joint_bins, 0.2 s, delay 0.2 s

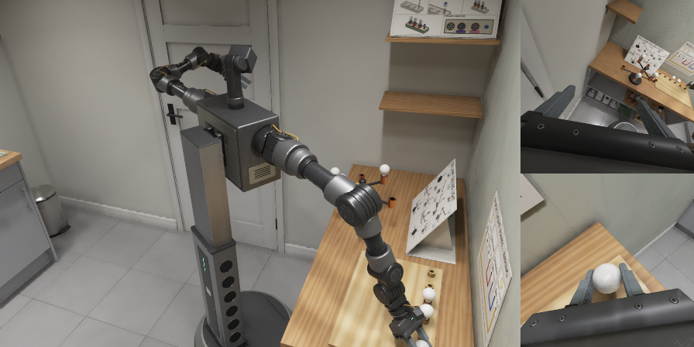R joints 69 88 -146 77 -5 -29 -11, 170 -872 60, 10 -66 -74, -99 -15 -1, 43. L joints 66 110 -47 113 -49 43 -92, 389 508 519, 59 -59 -56, -64 -76 13, 110. Torso joints 874. Base. Camera -640 -1332 1186, 44 75 -50, 85 -53 -5

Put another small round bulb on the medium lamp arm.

121 141 156 157 124 113 101 87 128 128 126 128 129 127 128 255 130 128 128 128
